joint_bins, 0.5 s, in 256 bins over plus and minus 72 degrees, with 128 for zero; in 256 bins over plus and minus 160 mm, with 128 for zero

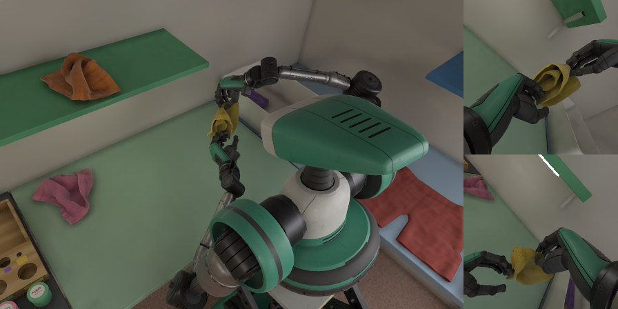R joints 108 59 -82 119 72 -68 45, 522 -127 271, 12 5 -99, 93 33 13, 4, tips 16 41 123, 21 61 126, 4 58 125, -12 54 122, -28 55 109. L joints 24 20 -55 122 -33 -42 140, 466 -115 175, 40 -91 -7, -92 -40 1, 22, tips 15 -28 124, 21 -65 126, 4 -65 125, -13 -66 122, -27 -68 110. Torso joints 214. Base. Camera -160 515 1015, 48 -50 -72, -65 -76 9

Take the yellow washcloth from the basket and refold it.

128 128 128 128 128 128 128 0 128 128 128 128 128 128 128 128 128 128 128 128 128 128 128 121 111 122 122 97 106 136 58 128 128 128 128 128 128 128 128 128 128 128 128 128 128 128 128 128 128 128
